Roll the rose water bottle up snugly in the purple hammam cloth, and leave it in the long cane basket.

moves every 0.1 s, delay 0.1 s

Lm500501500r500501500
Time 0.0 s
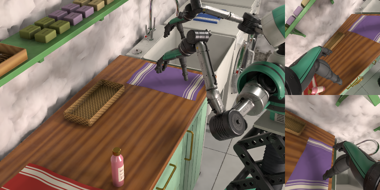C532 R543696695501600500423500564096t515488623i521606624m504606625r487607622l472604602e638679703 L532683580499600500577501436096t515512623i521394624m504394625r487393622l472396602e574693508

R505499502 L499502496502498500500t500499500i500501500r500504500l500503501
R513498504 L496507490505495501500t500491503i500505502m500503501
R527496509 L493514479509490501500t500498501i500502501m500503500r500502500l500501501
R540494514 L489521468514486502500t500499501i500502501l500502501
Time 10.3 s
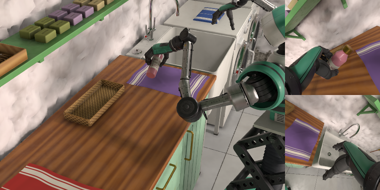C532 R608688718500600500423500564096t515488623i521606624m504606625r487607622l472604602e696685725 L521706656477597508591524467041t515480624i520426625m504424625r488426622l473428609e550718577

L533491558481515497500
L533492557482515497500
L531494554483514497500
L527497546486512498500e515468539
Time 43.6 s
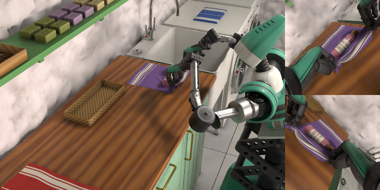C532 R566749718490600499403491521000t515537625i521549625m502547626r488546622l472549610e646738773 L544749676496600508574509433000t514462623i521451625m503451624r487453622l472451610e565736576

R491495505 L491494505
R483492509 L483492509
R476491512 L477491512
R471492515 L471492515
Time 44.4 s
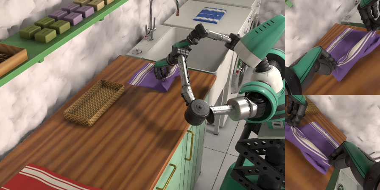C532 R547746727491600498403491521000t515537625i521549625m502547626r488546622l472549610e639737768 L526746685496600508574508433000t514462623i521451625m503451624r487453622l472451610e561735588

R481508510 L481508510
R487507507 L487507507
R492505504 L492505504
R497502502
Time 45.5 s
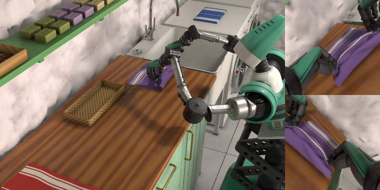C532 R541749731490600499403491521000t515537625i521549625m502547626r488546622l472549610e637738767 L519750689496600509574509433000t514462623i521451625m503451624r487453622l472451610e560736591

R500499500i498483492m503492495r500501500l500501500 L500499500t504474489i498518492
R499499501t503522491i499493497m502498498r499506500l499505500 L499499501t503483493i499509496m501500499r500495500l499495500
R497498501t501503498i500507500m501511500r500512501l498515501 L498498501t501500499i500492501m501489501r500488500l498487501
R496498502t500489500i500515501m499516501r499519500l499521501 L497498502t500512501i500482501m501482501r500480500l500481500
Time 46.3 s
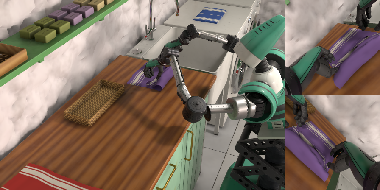C532 R539747732490600499403491521028t515525624i521569625m504568625r487568622l472568610e635737766 L517748690496600509574509434027t515475624i521433626m504432625r487432622l472431609e559735593

R508479508500501499500 L503485502501499501500
R519476513500503499500 L510482503502498503500
R536477521500505498500 L524483504503494507500
R549480527500507498500 L538488506505491510500
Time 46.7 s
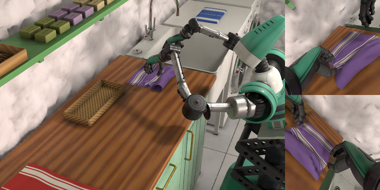C532 R545738737492600499403492524028t515525624i521568625m504569625r488568622l472571609e639733769 L521742691491599511576514437028t515475624i521432626m504432625r487431622l472429609e559733594

R558482532500508497500 L550495507506489513500e502496493
R561483533500508497500 L555501507507488514500e501495498
R562483534500508496500 L554506505507488513500e500495505
R561484533500508496500 L549509504506490511500
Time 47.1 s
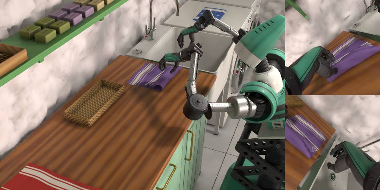C532 R569732750495600500406495535028t515525624i521568625m504569625r488568622l472571609e657732777 L541741694471594518580534451028t515475624i521432626m504432625r487431622l472429609e560732593

R559484532500507496500 L537508503504493508500
R554487529500507496500 L525507502502496505500
R541489523500505497500 L512504501501498502500
R528493515500503498500
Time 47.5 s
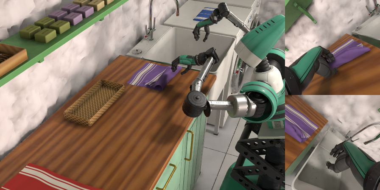C532 R591726762498600500410499544028t515525624i521568625m504569625r488568622l472571609e673731780 L552743695462590520580543459028t515475624i521432626m504432625r487431622l472429609e559731597

R514496507500502498500
hold
hold
hold
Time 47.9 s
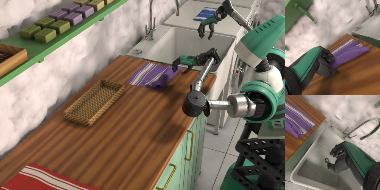C532 R594725764500600500411500545028t515525624i521568625m504569625r488568622l472571609e676731780 L552744695462590520580543459028t515475624i521432626m504432625r487431622l472429609e559731597

hold
hold
L500499500
hold
L501499500
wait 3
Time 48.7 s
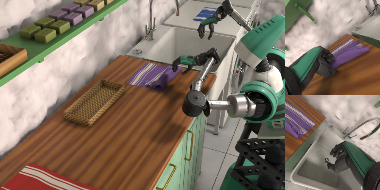C532 R594725764500600500411500545028t515525624i521568625m504569625r488568622l472571609e675731780 L553744695462590520580543459028t515475624i521432626m504432625r487431622l472429609e559731598

Lt505498500i500495500m500499500
Lt527487498i502475500m500487504r500495501l500499500
Lt547467486i503454493m500458503r498473502l497490500
Lt546449469i505438477m500431487r497454496l492474495
Lt521441457i504454476m500435476r496442483l490460485
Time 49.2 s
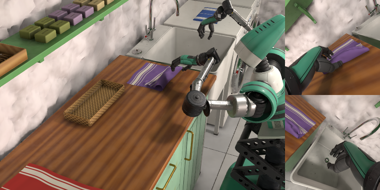C532 R594725764500600500411500545028t515525624i521568625m504569625r488568622l472571609e675731780 L552744695462590520580543459043t562445612i524385619m504389628r485405624l469418609e559731598

Lt494450461m500459476r497452476l492464481
Lt486471478i501492492l496478485
Li501494493m501494493r499489489l499492493
Lt495498500r500496495l499494494
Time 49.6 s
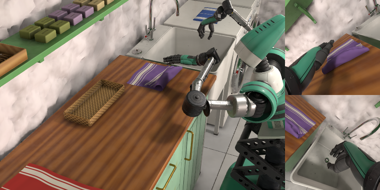C532 R594725764500600500411500545028t515525624i521568625m504569625r488568622l472571609e675731780 L553744695462590520580543459028t558397574i527359600m504348604r482357600l461382590e559731598

L500505500t498499500i500497497
L501514500
L501527499
L502540498500499501500t501500500e499515495
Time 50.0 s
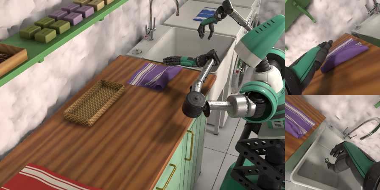C532 R594725764500600500411500545028t515525624i521568625m504569625r488568622l472571609e675731780 L553749695462590520580543459030t556396574i527356597m505347602r482355598l460378586e559734597

L502545498
L502540499t499500500
L498528500t497499500
R501499500 L493518502t496499500
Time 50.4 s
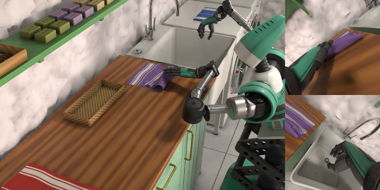C532 R594725764500600500411500545028t515525624i521568625m504569625r488568622l472571609e675731781 L553765694461590520580543459030t556396574i527356597m505347602r482355597l460378586e559741595

L486509506t499500500
L478504511e500499503
L472502514i500502502
L469501515r500502502
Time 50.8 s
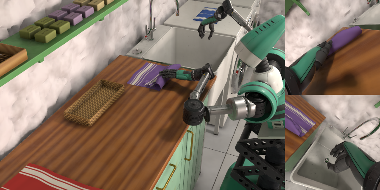C532 R594725764500600500411500545028t515525624i521568625m504569625r488568622l472571609e675731780 L545767698461590519580544459030t555396574i527356596m505346601r483355597l460377584e559741596

L469502515r500501501
L469502516
L469502516e499499510
L469504515
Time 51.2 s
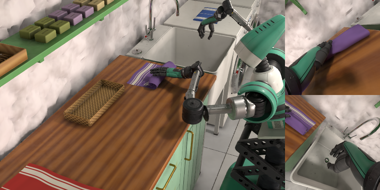C532 R594725764500600500411500545028t515525624i521568625m504569625r488568622l472571609e675731780 L533767705461590520580544459028t555395572i527357597m505346601r483356598l460377585e558742600

L468505515t501501503
L468505515499500499500t502502503
L468505516
L468506516t502502504e499499517
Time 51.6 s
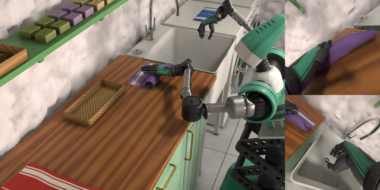C532 R594725764500600500411500545028t515525624i521568625m504569625r488568622l472571609e676731780 L520767711461590520580544460028t554394572i527357597m505346601r483356598l460377585e558742605

L469505516t502503504e499498518
L469505516t502503504e500499519
L470505515t502503503e500500519
L472505514
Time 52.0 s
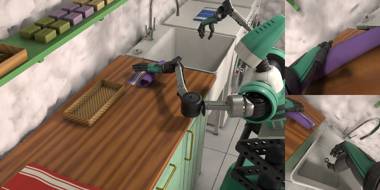C532 R594725764500600500411500545028t515525624i521568625m504569625r488568622l472571609e675731781 L507767717462590520581543459030t555397576i527357597m505346601r483356598l460377585e557741612

L476505513
L480505511t502500500
L484503509500500501500
L489499506t500499499
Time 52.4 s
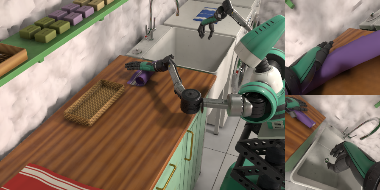C532 R594725764500600500411500545028t515525624i521568625m504569625r488568622l472571609e675731781 L499767721462590519581543459031t557398576i527357597m505346601r483356598l460377585e558741618

L498493500500499501500t499499498
L509484494500498501500t499499498
L525482484500496501500t499499499e499490483
L542487473500494501500e498492473
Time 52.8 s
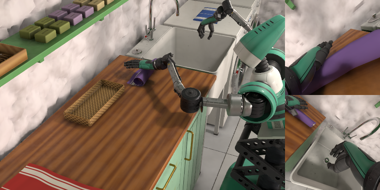C532 R594725764500600500411500545028t515525624i521568625m504569625r488568622l472571609e675731781 L501763719461590518582543461030t556397575i527357597m505346601r483356598l460377585e558739616

L554493465500492501500e499495468
R500501500 L558498461499491500500e499499471
L552497465499492499500e501497478
L541499473498494499500e501498487
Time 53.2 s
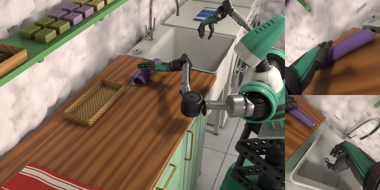C532 R594725764500600500411500545028t515525624i521568625m504569625r488568622l472571609e675732781 L523761705458590515585544471030t556396575i527357597m505346601r483356598l460377585e557738604

L526497483499496499500
L513500492
hold
hold
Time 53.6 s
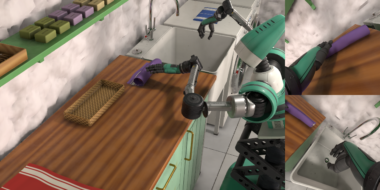C532 R594725764500600500411500545028t515525624i521568625m504569625r488568622l472571609e676731780 L530760700458590513586544474030t556396575i527357597m505346601r483356598l460377585e558738602

hold
B501504495
B503516482
B507532465
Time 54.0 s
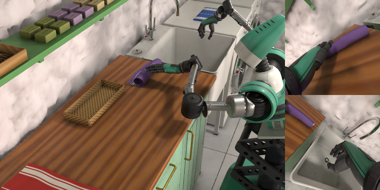C532 R596725765500600500412500547028t515525624i521568625m504569625r488568622l472571609e677731779 L530760702459590513585544472030t556396575i527357597m505346601r483356598l460377585e556738603

B510544453
R497499496501500500500 B511547450
B509541456
B506528470
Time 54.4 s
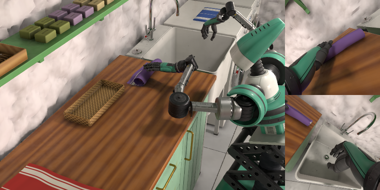C532 R599725760500600501419500558028t515525624i521568625m504569625r488568622l472571609e682731764 L526760706461590519581543461030t556396575i527357597m505346601r483356598l460377585e539738606

hold
R503500502
hold
hold
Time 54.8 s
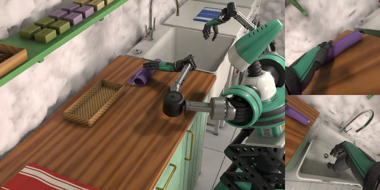C532 R601725760500600500420500560028t515525624i521568625m504569625r488568622l472571609e683731762 L526760708461590520580543459030t556396575i527357597m505346601r483356598l460377585e537738607

hold
hold
hold
hold
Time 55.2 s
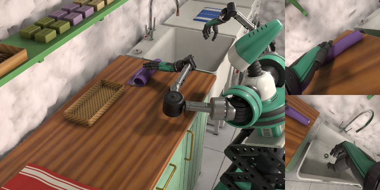C532 R600725760500600500420500560028t515525624i521568625m504569625r488568622l472571609e683731762 L526760708461590520580543459030t556396575i527357597m505346601r483356598l460377585e536738606

L500500500
hold
hold
L502504499
L503511498
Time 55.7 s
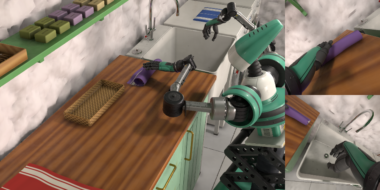C532 R600725760500600500420500560028t515525624i521568625m504569625r488568622l472571609e683731762 L526761708461590520580543459030t556396575i527357597m505346601r483356598l460377585e537738606

L501516498
L498516500
L491511505
L483506509
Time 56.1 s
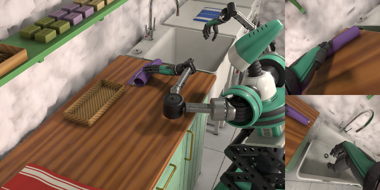C532 R600725760500600500420500560028t515525624i521568625m504569625r488568622l472571609e683731762 L525766708461590520580544459030t556396575i527356596m505346601r482354596l460377585e537741606

L475504512r500501501
L470503515r500501502e501498507
L468502516
L468503516i500501502
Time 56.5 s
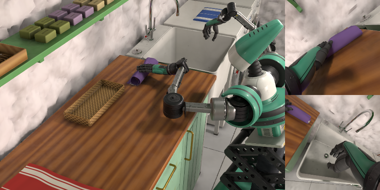C532 R600725760500600500420500560028t515525624i521568625m504569625r488568622l472571609e683731762 L514767713461590519580544459030t556396575i527357597m505346601r482354597l460376583e537741609

L468505516i500500501
L468505516l500502503
L468506516500500499500i500500499r500501500l500501501e502500513
L468506516i500499498e503499515
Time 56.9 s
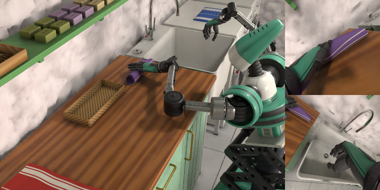C532 R600725759500600500420500560028t515525624i521568625m504569625r488568622l472571609e683731762 L501767720461590520580544460028t554394572i526357598m505346601r482355598l460377586e538741614

L468506516r500499499l500500499e504499517
L468506516t502503503i500499498r500499499
L468505516t503503504i501498497
L469505516499500499500t503504504
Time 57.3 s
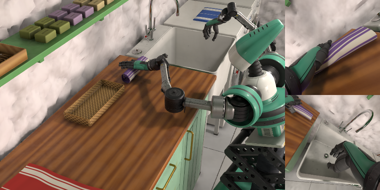C532 R600725759500600500420500560028t515525624i521568625m504569625r488568622l472571609e683731762 L488767726461590520580544460027t554395573i526359600m505346601r482355598l460378585e539741621

L472505515i501498497
L474506513t502503503
L478506511
L482506510t502501501
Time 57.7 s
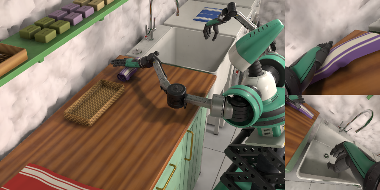C532 R600725759500600501420499560028t515525624i521568625m504569625r488568622l472571609e683731762 L478767731463590520581543460030t556398577i527359600m505346601r482355597l460378585e543740630

L488501507499500501500t502500500
L494493504499501500500t501499499
L502480501501503496500i500497496e499488499
L510465499504506490500t499499498e497482493
